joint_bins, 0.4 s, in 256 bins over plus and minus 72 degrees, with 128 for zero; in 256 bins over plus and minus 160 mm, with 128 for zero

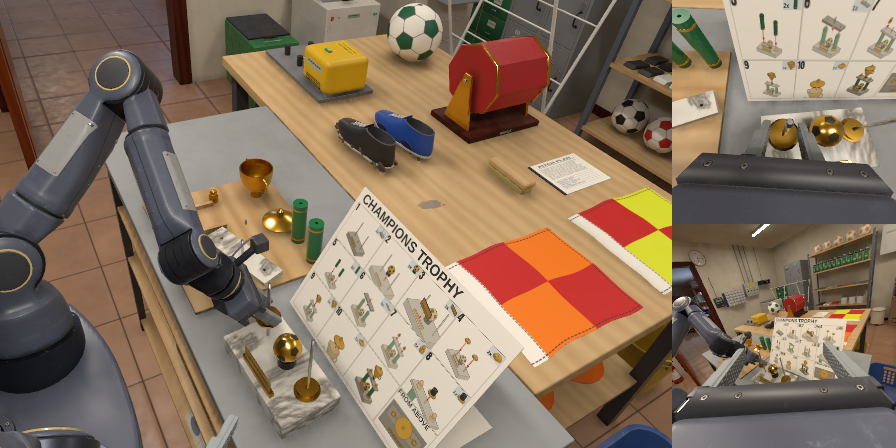R joints 19 -18 -45 120 58 92 64, 283 -344 358, 75 66 -7, 65 -75 -12, 110. L joints 6 47 52 124 76 -64 104, 442 17 107, 60 -6 -80, -10 -100 0, 38. Torso joints 540. Base. Camera 155 -562 876, 44 62 -65, 86 -50 10

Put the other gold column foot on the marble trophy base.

128 128 128 128 128 128 128 255 127 139 119 129 112 127 138 0 128 128 128 128
